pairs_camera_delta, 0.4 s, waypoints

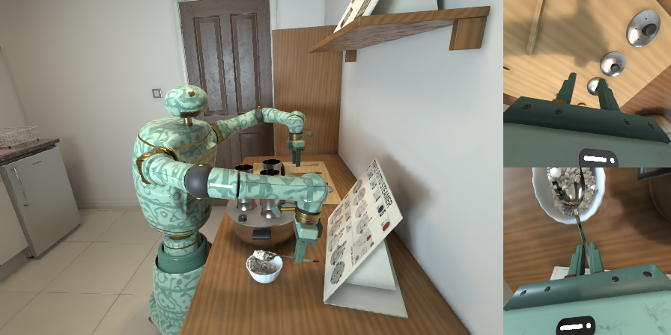R 134 256 776, -12 95 30, 3 -30 95, 10. L 221 -24 1352, 6 94 33, 21 31 -93, 40. Base. Camera 1388, -6 -94 -33

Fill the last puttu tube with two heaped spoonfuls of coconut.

R: position x=-1 y=-31 z=-13 rotation rx=+3.2 ry=+1.2 rz=-4.3 grip=-10 | L: position x=+0 y=+0 z=+0 | base forward=+0 left=+0 turn_left=+0.0
